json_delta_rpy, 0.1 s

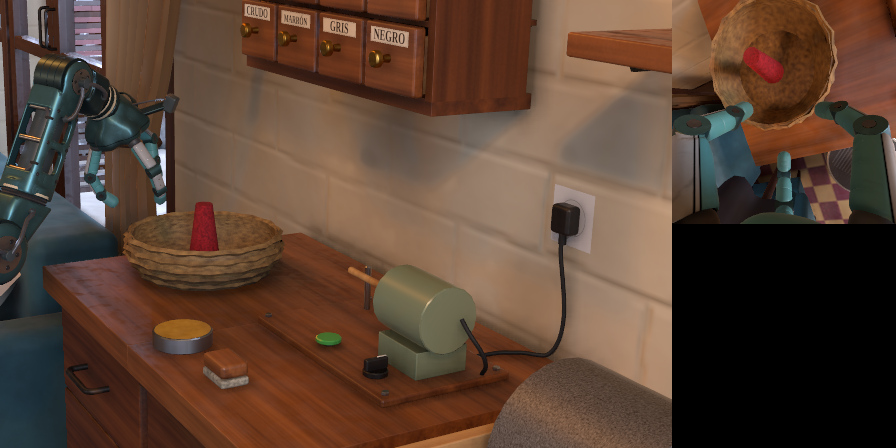R 594 -201 160, 33 -21 -92, -93 7 -35, 82, tips 0 -49 152, 43 25 152, -43 25 152. Camera -996 -914 578, 94 23 -26, 25 -97 3

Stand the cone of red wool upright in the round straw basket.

{"done": true}
